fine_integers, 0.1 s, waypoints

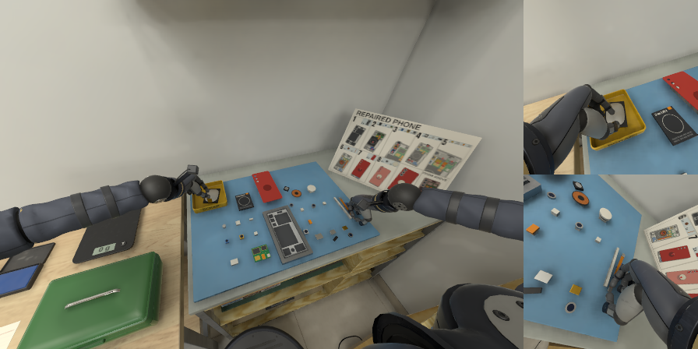R 400 -448 893, -16 1 -99, 99 -5 -16, 3, tips 18 33 106, 18 60 108, 6 43 74, -10 40 66, -21 39 59. L 608 76 958, 3 -47 -88, -100 -7 0, 6, tips 15 -32 125, 16 -62 126, 7 -44 74, -10 -40 66, -21 -39 59. Base. Camera 131 -20 1459, 71 -18 -68, -24 -97 0
40011,-44769,89328,-21850,-20786,1685,349,1756,3327,10636,1834,6040,10793,630,4311,7441,-973,3995,6620,-2134,3931,5939,60794,7616,95799,20234,-18834,5055,573,1503,-3192,12470,1557,-6174,12572,658,-4355,7438,-987,-4035,6588,-2098,-3863,5942,0,0,0

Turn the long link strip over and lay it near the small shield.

38013,-44944,89195,-21832,-20770,1699,310,1759,3319,10637,1733,6043,10793,628,4317,7457,-976,3998,6635,-2113,3932,5941,60848,7541,95733,20197,-18913,4963,435,1444,-3217,12437,1530,-6194,12429,656,-4358,7451,-998,-4040,6584,-2067,-3867,5949,-2,0,-2
